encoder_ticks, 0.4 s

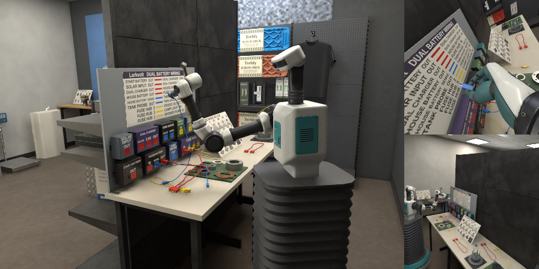R joints 67 2 93 -60 -104 102, 533 -404 1320, 80 -44 -41, -52 -85 -11, 1, tips 16 35 124, 16 58 125, 7 45 63, -10 43 55, -22 42 51. Torso joints 335. Base. Camera 481 1209 1453, -6 -97 -21, -100 7 -2
2812,2072,3109,1362,864,3204,1,16,35,124,16,58,125,7,45,63,-10,43,55,-22,42,51,335,0,0,2048

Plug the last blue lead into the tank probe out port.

2664,2163,3131,1400,841,3293,0,18,53,117,19,39,117,7,45,63,-11,43,56,-21,42,51,335,0,0,2048
